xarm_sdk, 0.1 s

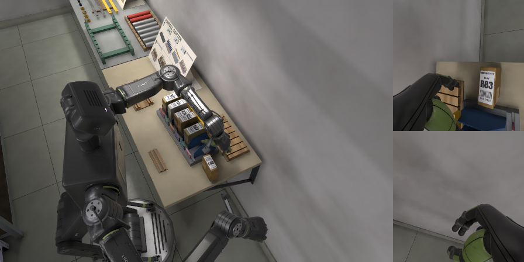R 521 -323 262, 2 1 -100, 100 1 2, 26, tips 15 26 125, 24 67 125, 6 67 125, -10 40 66, -22 39 59. L 498 114 162, -27 44 -86, -80 39 46, 96, tips 15 12 123, 24 -105 124, 7 -106 125, -10 -40 66, -22 -39 59. Base. Camera 249 -611 1326, 13 58 -81, 98 -20 1
right.set_servo_cartesian([520.8, -323.4, 262.5, 178.9, -0.5, 90.8])
right.set_gripper_position(229)
right.move_thumb(15.0, 26.2, 124.5)
right.move_index(24.0, 67.0, 125.4)
right.move_middle(6.4, 67.0, 124.9)
right.move_ring(-9.7, 40.2, 66.0)
right.move_little(-21.5, 39.1, 59.3)
left.set_servo_cartesian([498.0, 114.2, 162.1, 151.9, 14.0, -123.7])
left.set_gripper_position(850)
left.move_thumb(15.1, 12.0, 122.9)
left.move_index(24.0, -104.6, 124.4)
left.move_middle(6.5, -106.3, 124.8)
left.move_ring(-9.6, -39.7, 65.8)
left.move_little(-21.6, -39.0, 59.5)
base.move(0.0, 0.0, 0.0)

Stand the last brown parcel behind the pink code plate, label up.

right.set_servo_cartesian([520.8, -323.5, 262.3, 179.0, -0.4, 90.8])
right.set_gripper_position(228)
right.move_thumb(15.0, 25.7, 124.4)
right.move_index(24.0, 67.8, 125.4)
right.move_middle(6.5, 67.0, 124.9)
right.move_ring(-9.8, 40.2, 65.6)
right.move_little(-21.4, 39.1, 59.4)
left.set_servo_cartesian([492.0, 106.0, 163.4, 157.7, 11.5, -130.4])
left.move_thumb(15.2, 11.9, 122.9)
left.move_index(23.9, -105.4, 124.3)
left.move_middle(6.5, -106.7, 124.8)
left.move_ring(-9.6, -39.8, 65.0)
left.move_little(-21.4, -39.1, 59.6)
base.move(-0.1, 0.2, 0.0)
